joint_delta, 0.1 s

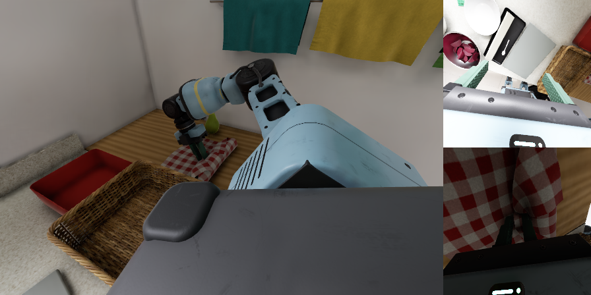R joints -43 109 35 72 109 -91 92, 358 -612 925, -42 6 -91, -90 14 42, 20. L joints 153 16 -95 60 124 -115 50, 483 123 1354, 0 0 -100, 0 -100 0, 110. Torso joints 458. Base. Head -72 36. Camera 109 -83 1390, 25 -77 -59, -95 -31 0

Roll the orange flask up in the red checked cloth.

R501504501494502496497500 B500500500
